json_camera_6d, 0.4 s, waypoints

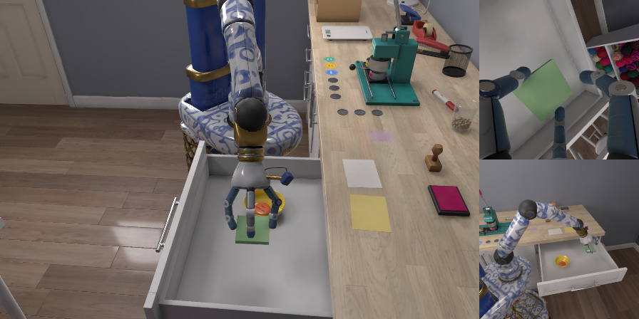R 27 151 923, 1 100 9, -89 5 -45, 80, tips 0 -54 146, 36 21 147, -41 25 147. Camera 837, -4 -80 -59
{"arm": {"position": [0.027, 0.151, 0.923], "rotation": [0.451, 0.078, -0.889, -0.892, 0.053, -0.448], "gripper": 0.080, "thumb": [0.000, -0.054, 0.146], "index": [0.036, 0.021, 0.147], "middle": [-0.041, 0.025, 0.147]}}

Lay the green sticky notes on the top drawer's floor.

{"arm": {"position": [0.017, 0.226, 0.982], "rotation": [0.452, 0.081, -0.888, -0.892, 0.053, -0.449], "gripper": 0.064, "thumb": [0.000, -0.052, 0.146], "index": [0.036, 0.021, 0.147], "middle": [-0.038, 0.021, 0.147]}}
